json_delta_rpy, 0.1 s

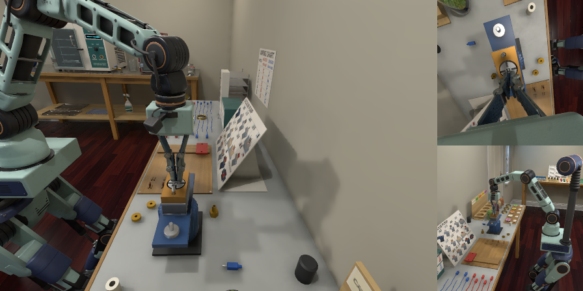R 552 -169 204, 0 0 -100, -100 0 0, 3. Base. Camera 631 -600 514, 6 88 -47, 100 -5 3

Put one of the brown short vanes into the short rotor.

{"arm": {"grip": 0.13}}
